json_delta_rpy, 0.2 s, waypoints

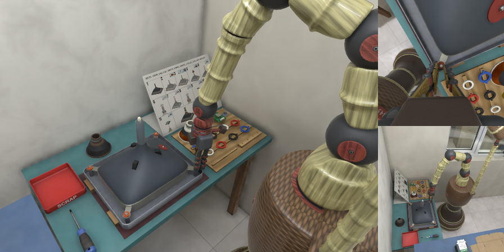R 451 11 70, 1 0 -100, 84 -54 1, 15. Base. Camera 81 609 834, 45 -63 -63, -79 -61 5

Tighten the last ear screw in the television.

{"arm": {"position": {"x": 3.4, "y": -1.1, "z": -0.5}, "rotation": {"roll": -0.4, "pitch": 0.4, "yaw": 31.5}}}
